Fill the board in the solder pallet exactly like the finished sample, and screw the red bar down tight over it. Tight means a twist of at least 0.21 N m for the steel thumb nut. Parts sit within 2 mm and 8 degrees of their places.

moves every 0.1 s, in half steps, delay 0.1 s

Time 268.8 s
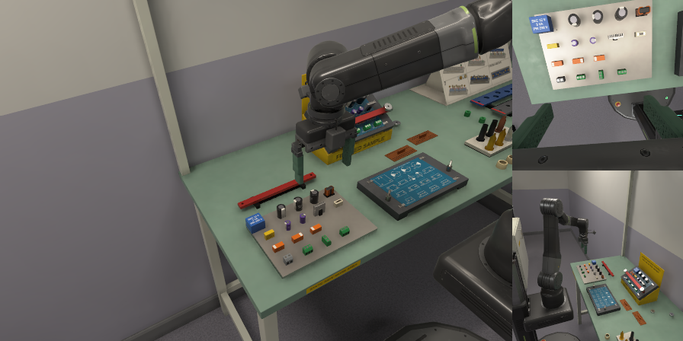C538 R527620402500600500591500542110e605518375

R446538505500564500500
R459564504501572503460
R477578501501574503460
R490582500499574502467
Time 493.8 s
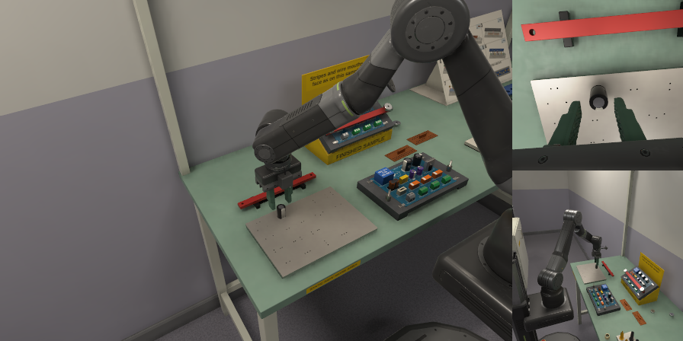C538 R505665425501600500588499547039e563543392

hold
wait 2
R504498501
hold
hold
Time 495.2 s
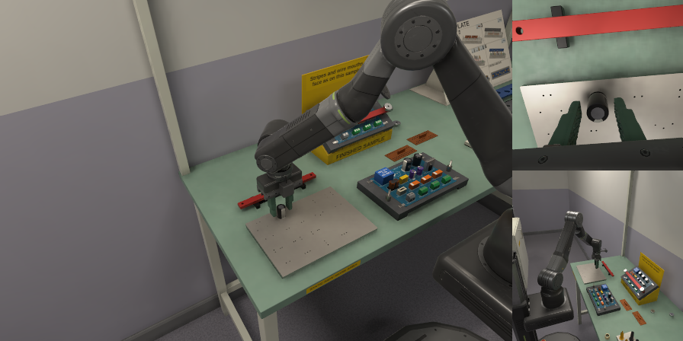C538 R505672425500600500588500547039e560546393

R503498499502500501461
hold
R503498499500500500500
hold
hold
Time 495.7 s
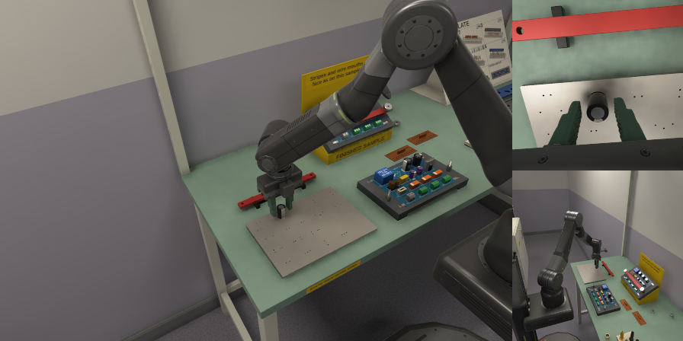C538 R505672425500600500588500547033e560546392

hold
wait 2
R503488499
R504476501
R520452506500508500500
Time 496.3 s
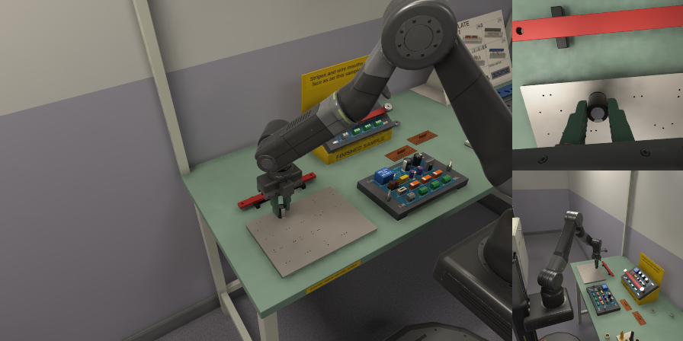C538 R505671425500600500588500547023e561545392

R539434514500518500500
R565436525500532500500
R584452533500546500500
R595468538500552500500
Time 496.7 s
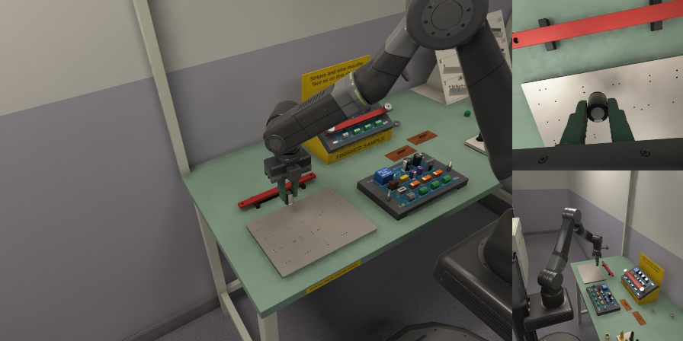C538 R513660428500600500594500535023e570537392

R600478539500554500500
R601486540500554500500
R601490540501554498500
R600494539501554498500
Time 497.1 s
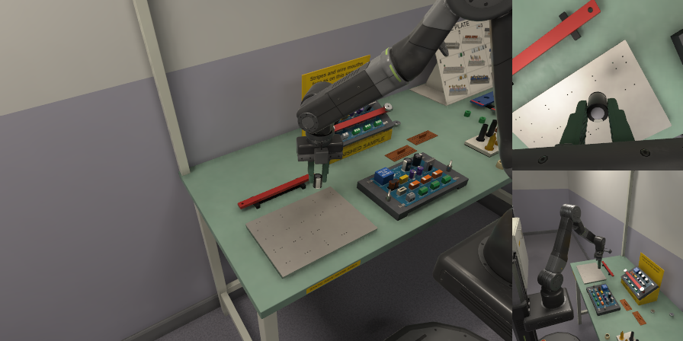C538 R534655436499600500600501496023e584529395

R600496539500554500500
R601498540500554500500
R601500540501552498500
R601500540501552498500
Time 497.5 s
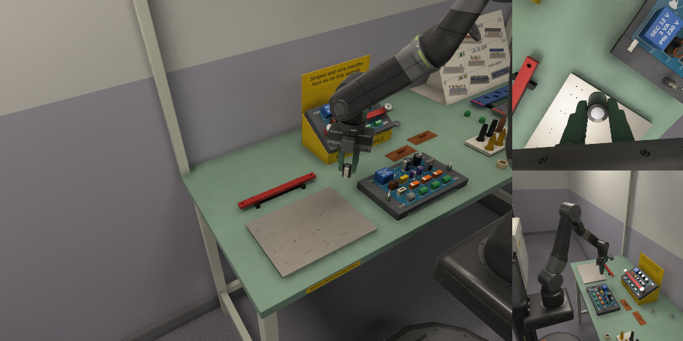C538 R555654444499600500590500456023e595525398

R600500539501554498500
R600502539500554500500
R598506540500552500500
R597514539501540498500
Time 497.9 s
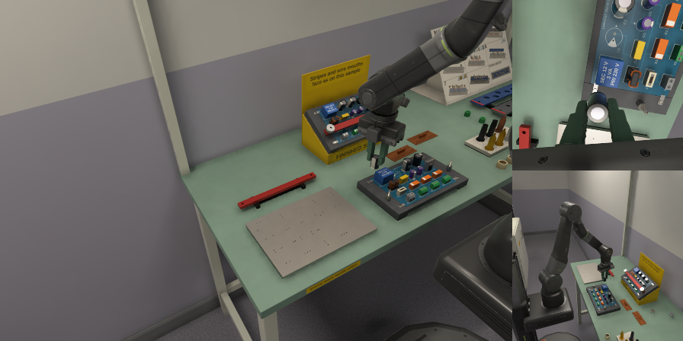C538 R577654453499600500566500425023e604523402

R586524534501528498500
R551544520501514498500
R517556507
R501540498
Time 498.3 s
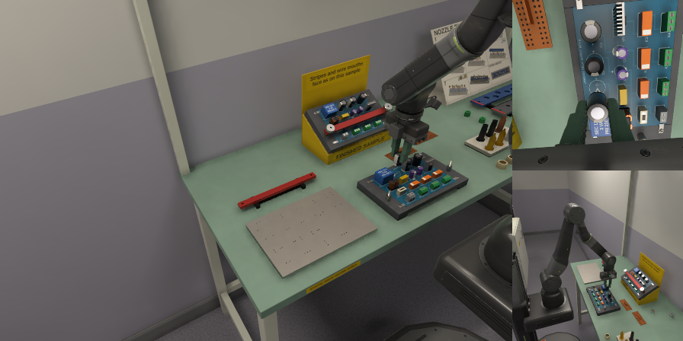C538 R594660459499600500547500412023e608525409

R499514497
hold
hold
hold
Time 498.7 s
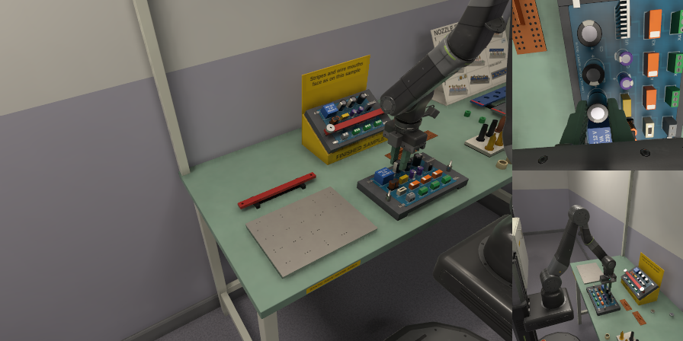C538 R594665459500600500547500412023e605527413

hold
R498500499
hold
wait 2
R501502498
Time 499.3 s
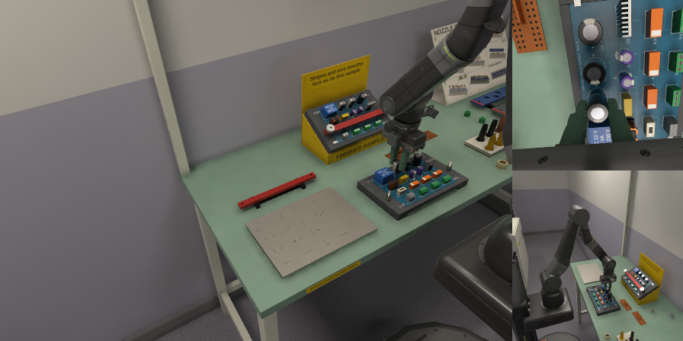C538 R594665459500600500547500412023e605527413

R501506498
R500508500
R500508500
R501504498
